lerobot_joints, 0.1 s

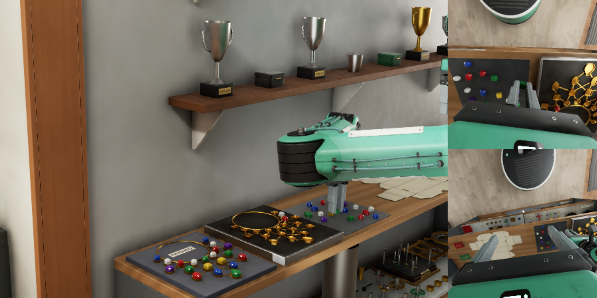R joints 111 41 -83 126 -65 98 -93, 402 -136 312, 0 0 -100, 0 100 0, 110. L joints 80 32 -89 101 80 -87 60, 570 109 56, 0 0 -100, 15 99 0, 14. Torso joints 592. Camera -387 1483 671, 68 -68 -27, -71 -71 2
{"right_j1.pos": 111.1, "right_j2.pos": 41.4, "right_j3.pos": -82.5, "right_j4.pos": 125.8, "right_j5.pos": -64.5, "right_j6.pos": 97.6, "right_j7.pos": -92.7, "right_grip.pos": 100, "left_j1.pos": 79.8, "left_j2.pos": 32.2, "left_j3.pos": -89.0, "left_j4.pos": 100.9, "left_j5.pos": 80.2, "left_j6.pos": -87.1, "left_j7.pos": 60.1, "left_grip.pos": 13, "t1.pos": 591.7}

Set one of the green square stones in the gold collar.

{"right_j1.pos": 111.2, "right_j2.pos": 41.3, "right_j3.pos": -82.5, "right_j4.pos": 125.7, "right_j5.pos": -64.4, "right_j6.pos": 97.7, "right_j7.pos": -92.8, "right_grip.pos": 100, "left_j1.pos": 80.2, "left_j2.pos": 36.5, "left_j3.pos": -88.3, "left_j4.pos": 98.9, "left_j5.pos": 81.2, "left_j6.pos": -87.1, "left_j7.pos": 57.4, "left_grip.pos": 0, "t1.pos": 591.0}
